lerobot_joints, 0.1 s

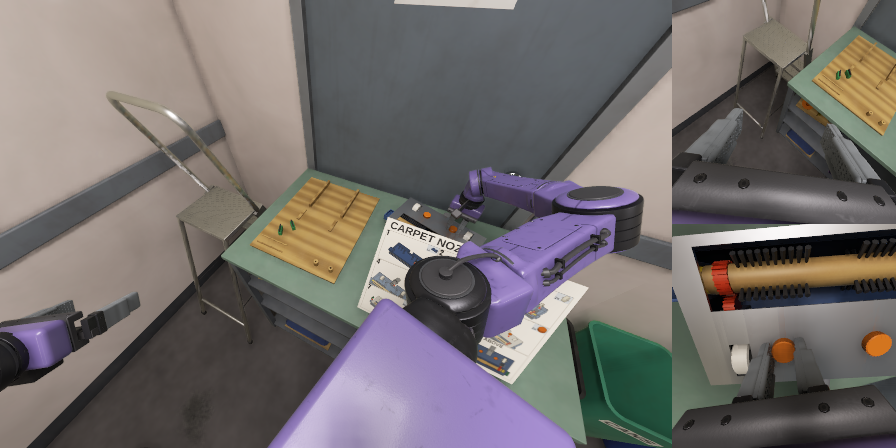R joints 70 120 74 79 89 71 -161, 126 -749 76, 0 0 -100, 100 6 0, 26. L joints 144 54 44 129 75 36 30, 503 100 327, 57 -48 -67, -65 -76 0, 94. Torso joints 835. Base. Head -49 49. Camera 101 -59 708, 43 -49 -75, -75 -66 0
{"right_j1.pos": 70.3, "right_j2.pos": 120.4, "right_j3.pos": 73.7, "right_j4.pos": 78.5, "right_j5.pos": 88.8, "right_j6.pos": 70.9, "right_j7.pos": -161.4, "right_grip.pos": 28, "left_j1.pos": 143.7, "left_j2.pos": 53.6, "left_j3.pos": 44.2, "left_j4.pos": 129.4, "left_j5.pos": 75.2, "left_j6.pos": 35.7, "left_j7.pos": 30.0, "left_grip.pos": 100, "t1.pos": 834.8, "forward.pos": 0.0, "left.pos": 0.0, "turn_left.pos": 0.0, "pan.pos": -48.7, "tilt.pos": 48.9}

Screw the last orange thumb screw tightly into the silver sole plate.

{"right_j1.pos": 70.7, "right_j2.pos": 120.4, "right_j3.pos": 73.5, "right_j4.pos": 78.5, "right_j5.pos": 88.5, "right_j6.pos": 71.1, "right_j7.pos": -139.3, "right_grip.pos": 0, "left_j1.pos": 143.7, "left_j2.pos": 53.5, "left_j3.pos": 44.2, "left_j4.pos": 129.4, "left_j5.pos": 75.1, "left_j6.pos": 35.7, "left_j7.pos": 30.1, "left_grip.pos": 100, "t1.pos": 835.1, "forward.pos": -0.1, "left.pos": 0.0, "turn_left.pos": 0.0, "pan.pos": -48.7, "tilt.pos": 48.9}
